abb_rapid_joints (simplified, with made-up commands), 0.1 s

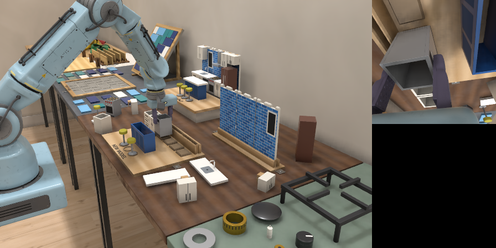R joints 3 43 24 102 -37 47 -67, 564 122 88, -1 1 -100, -100 0 1, 49. Torso joints 583. Base. Camera 88 -997 568, 44 82 -38, 88 -48 -2
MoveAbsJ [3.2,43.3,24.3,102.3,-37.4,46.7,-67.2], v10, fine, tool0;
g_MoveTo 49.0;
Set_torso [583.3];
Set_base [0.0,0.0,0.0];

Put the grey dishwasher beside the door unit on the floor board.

MoveAbsJ [3.1,43.5,24.2,102.2,-37.4,46.6,-67.1], v10, fine, tool0;
g_MoveTo 42.5;
Set_base [0.0,0.1,0.0];
